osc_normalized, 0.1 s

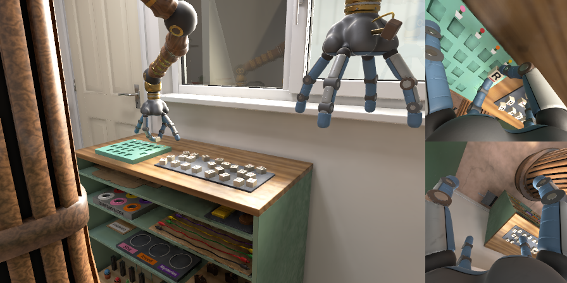R 416 -417 320, 0 0 -100, 0 100 0, 195, tips 0 -110 179, 109 0 179, 0 109 179, -109 0 179. L 547 519 77, -1 0 -100, 98 21 -1, 28, tips 0 23 179, 136 0 165, 0 -25 179, -135 0 166. Base. Camera -180 -648 419, 66 70 -26, 73 -69 -1

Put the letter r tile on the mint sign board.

[0.000, 0.000, 0.000, 0.000, 0.000, 0.000, -1.00, 0.000, 0.000, 0.000, 0.000, 0.000, 0.000, 0.000, 0.000, 0.000, 0.000, 0.000, 0.000, -0.001, 0.001, -0.023, 0.000, 0.000, 0.000, 0.86, 0.000, 0.000, 0.000, 0.000, 0.000, 0.000, 0.000, 0.000, 0.000, 0.000, 0.000, 0.000, 0.000, 0.000, 0.000]
